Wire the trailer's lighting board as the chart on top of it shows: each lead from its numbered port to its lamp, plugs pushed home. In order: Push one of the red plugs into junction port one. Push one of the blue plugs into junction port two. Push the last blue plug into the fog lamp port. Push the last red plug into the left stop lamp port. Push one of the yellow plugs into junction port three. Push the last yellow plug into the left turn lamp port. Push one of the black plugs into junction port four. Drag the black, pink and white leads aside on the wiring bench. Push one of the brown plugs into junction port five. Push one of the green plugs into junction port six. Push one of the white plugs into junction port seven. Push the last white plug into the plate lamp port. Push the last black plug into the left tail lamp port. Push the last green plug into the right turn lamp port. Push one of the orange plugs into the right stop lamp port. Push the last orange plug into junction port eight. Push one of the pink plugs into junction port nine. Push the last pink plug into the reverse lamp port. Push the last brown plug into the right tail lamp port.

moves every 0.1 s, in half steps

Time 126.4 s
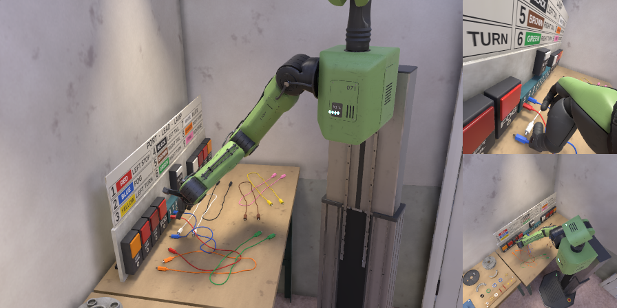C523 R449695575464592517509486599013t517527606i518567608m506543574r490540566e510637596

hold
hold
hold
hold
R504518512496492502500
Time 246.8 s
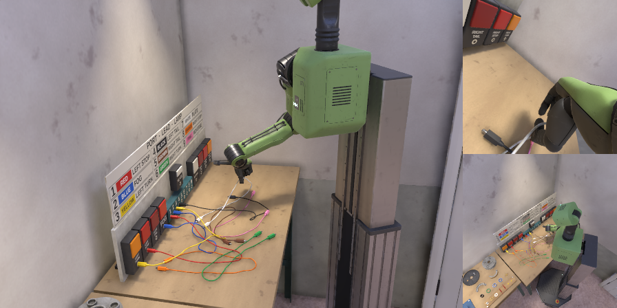C523 R507704657512598514521483596001t518534607i518557608m506544574r490540566e562635646

R445492531504496498500t500502500
R440498521500498500500t500501498i500497498m500500499
R437504515497500501500t500501499i500499500m500499500
R439512511494500499500t500501499i500498499
R442518513494500499500t501504498i501496498m500500497r500500498
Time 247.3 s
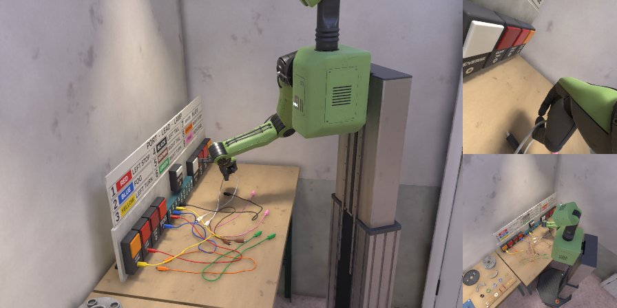C523 R490705663514598513520484597000t518537606i519555608m506543574r490540566e548638643

R447524521493500500500t500501500i500501500m500501500r500500501
R452532527493498503500t500500501r500500501
R464536527493496503500m500500502r500500501
R479536527494494501500
R488530523496494502500
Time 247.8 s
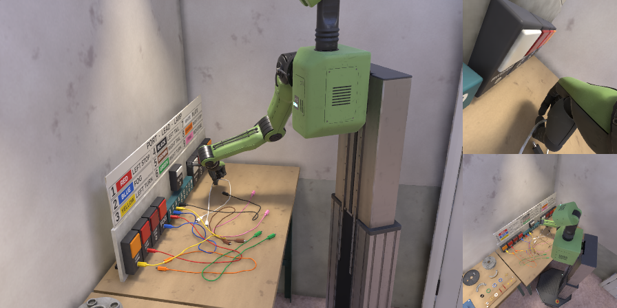C523 R479714670514599507518491598000t518538606i519556607m506544574r490540566e537640638

R494524517496496502500
R499512509
R501502503
hold
hold
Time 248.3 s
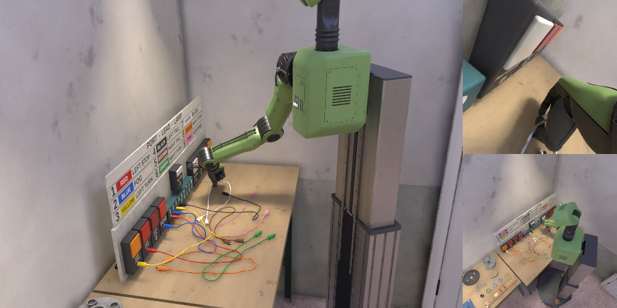C523 R478717672513599505516493598000t518538606i519556607m506544574r490540566e536640638

R493500500500496500500
R485500502497492501500
R479500503497488501500
R476500501497486501500
R478502501497486501500t499500500
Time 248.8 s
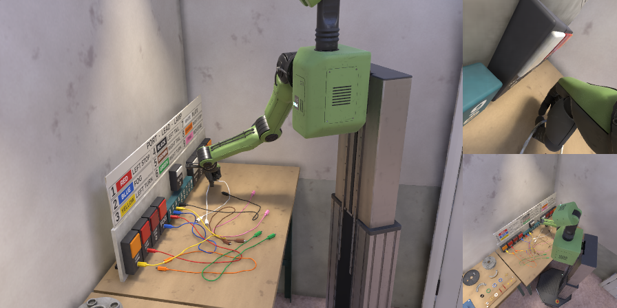C523 R473717672512599504506495600000t518538606i519556607m506544574r490540566e534639637

R483502501497488501500
hold
R498500499t501500500
Rt501500500
hold
R500500500
hold
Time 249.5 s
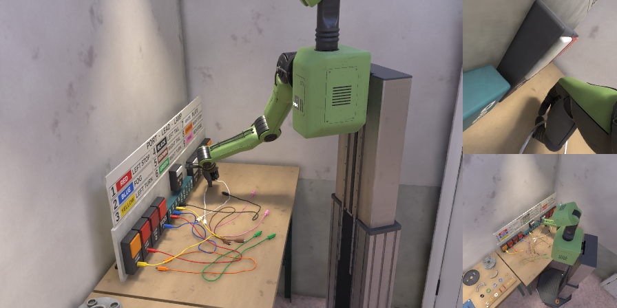C523 R472718673511599503502496600000t518538607i519556607m506544574r490540566e533639637

Rt500491500i499509500
Rt499484501i498517500
Rt498477505i497524505
Rt497481511i497525516
Rt498481515i498515515
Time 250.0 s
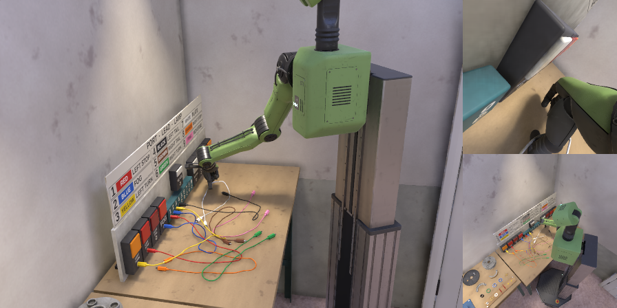C523 R472718673511599503502496600035t515514615i515585619m506544574r490540566e533639637

hold
Ri500502502
hold
hold
hold
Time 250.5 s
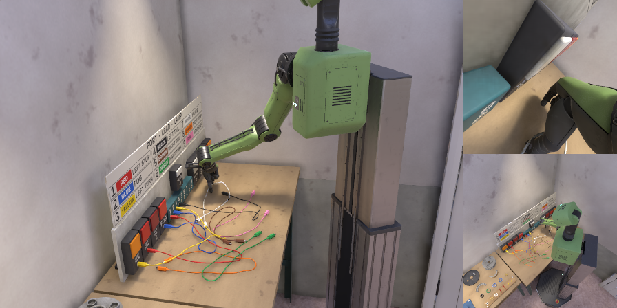C523 R472718673511599503502496600047t515504623i515589624m506544574r490540566e533639637

hold
R498500499t500491501i500508501
R497500498t501487501i501511502
R495502497499500502500
R496504495t500493499i500507499
R496502495498502499500
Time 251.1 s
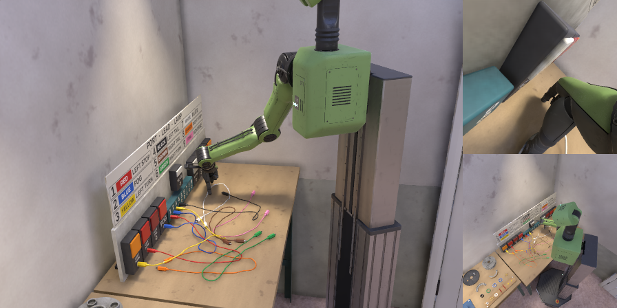C523 R471718672511599503502497600066t515491624i515601625m506544574r490540566e532639637

R496502495
R497502493i500501500
R497500493499500502500
R497500493499502502500
R499500494
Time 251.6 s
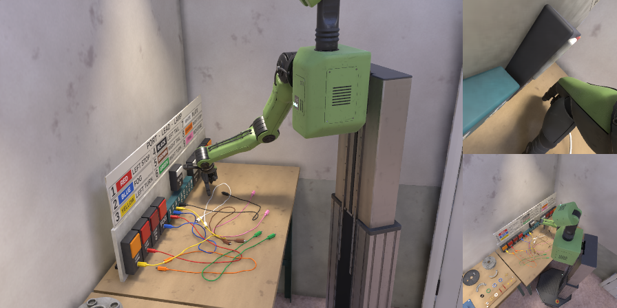C523 R470719671511599501504498600069t515490623i515604624m506544574r490540566e531640636

R499500494
hold
R499500497
hold
hold
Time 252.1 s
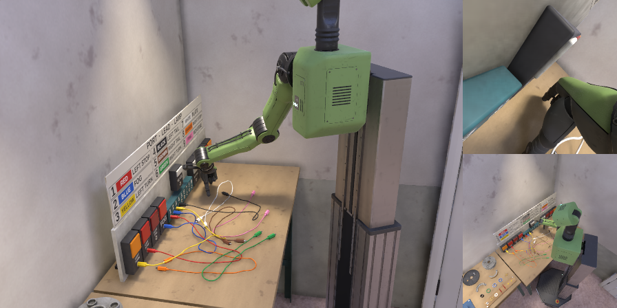C523 R470719670511599501504499600069t515490623i515604624m506544574r490540566e531640635

hold
hold
hold
R500500500
hold
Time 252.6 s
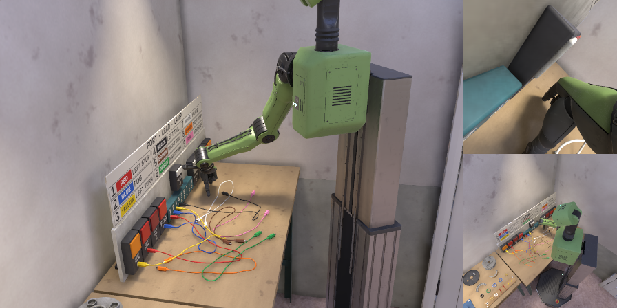C523 R470719670511599501504499600069t515490623i515604624m506544574r490540566e531640635

hold
hold
hold
hold
hold
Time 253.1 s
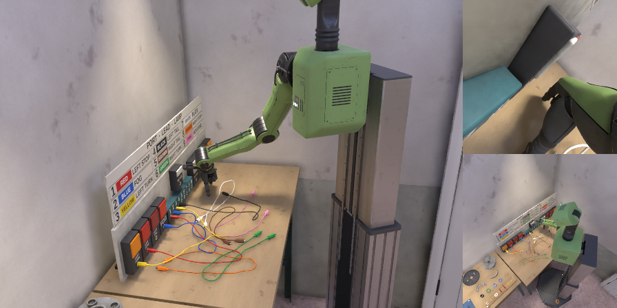C523 R470719670511599501504499600069t515490623i515604624m506544574r490540566e531640635

hold
hold
hold
hold
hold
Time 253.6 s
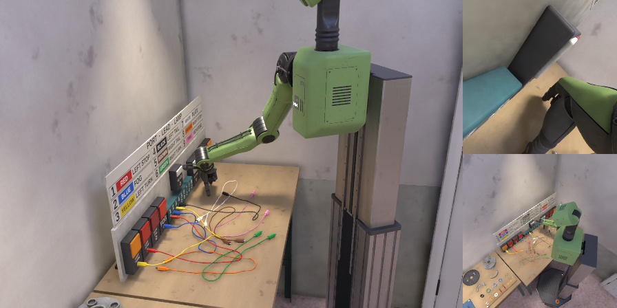C523 R470719670511599501504499600069t515490623i515604624m506544574r490540566e531640635

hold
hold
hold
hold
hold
